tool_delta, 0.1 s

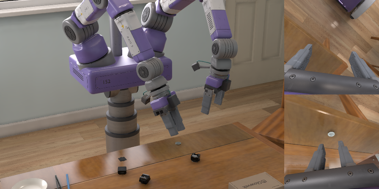R 102 636 1324, 39 88 -27, 57 0 82, 34. L 241 612 1469, -14 98 10, 57 0 82, 94. Camera 691, -1 36 93, 100 2 0

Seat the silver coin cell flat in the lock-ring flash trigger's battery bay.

R503501516 L500500500
